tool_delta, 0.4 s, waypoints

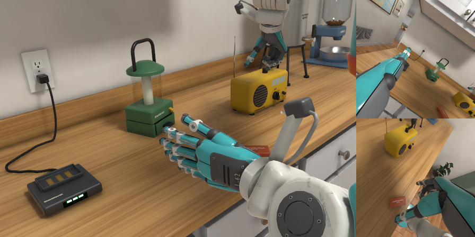R 163 169 670, -43 90 8, 75 30 59, 48, tips 10 -8 81, 10 69 82, 4 30 57, -7 27 55, -14 28 58. L 42 158 330, 19 3 98, 98 -3 -19, 19, tips 37 -69 49, 18 -94 64, 2 -101 67, -11 -95 64, -26 -80 58. Camera 390, -3 39 92, 100 7 0

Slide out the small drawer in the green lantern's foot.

R501500500500500501496t500504500i500493500m501499492r500499489l500498481 L500499501500499500501t501500501i500500500m500500500r500500500l500499498
